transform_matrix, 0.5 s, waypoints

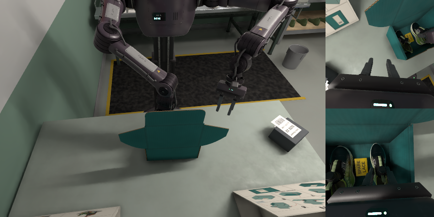R 556 -57 61, 26 -17 -95, -1 -98 18, 33. L 532 229 200, 32 -18 -93, -50 -87 0, 39. Base. Camera 1066 -61 839, -66 3 -75, 5 100 -1
right matrix: 0.966 -0.005 0.260 0.556 0.041 -0.984 -0.172 -0.057 0.257 0.177 -0.950 0.061; gripper: 0.033
left matrix: 0.805 -0.498 0.323 0.532 -0.463 -0.867 -0.183 0.229 0.371 -0.002 -0.929 0.200; gripper: 0.039
base: 0.000 0.000 0.000

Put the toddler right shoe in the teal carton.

right matrix: 0.966 -0.005 0.259 0.556 0.041 -0.984 -0.173 -0.057 0.256 0.178 -0.950 0.054; gripper: 0.052
left matrix: 0.805 -0.498 0.323 0.532 -0.464 -0.867 -0.182 0.229 0.371 -0.003 -0.929 0.201
